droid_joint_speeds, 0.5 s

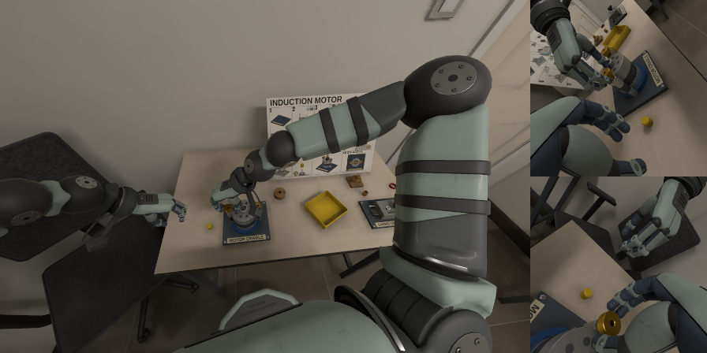R joints 134 23 52 123 21 -5 -56, 400 11 106, 0 0 -100, 36 93 0, 28, tips 13 19 105, 20 59 105, 6 60 105, -8 34 53. L joints 144 53 36 123 28 -29 -93, 402 164 110, -1 0 -100, -18 98 0, 31, tips 13 -17 104, 20 -61 106, 5 -61 105, -8 -33 55. Torso joints 633. Base. Head -16 51. Camera 127 -21 561, 61 -18 -78, -28 -96 0

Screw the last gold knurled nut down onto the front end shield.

[-0.15, -0.36, -0.21, -0.76, -0.39, -1.49, -1.56, 0.65, 0.000, 0.000, 0.000, 0.000, 0.000, 0.000, 0.000, 0.000, 0.000, 0.000, 0.000, 0.002, 0.00, 0.00, 0.00, 0.00, 0.00, 0.00, 0.00, 0.62, 0.000, 0.000, 0.000, 0.000, 0.000, 0.000, 0.000, 0.000, 0.000, 0.000, 0.000, 0.000, 0.000, 0.000, 0.000, 0.000, 0.00, 0.00]
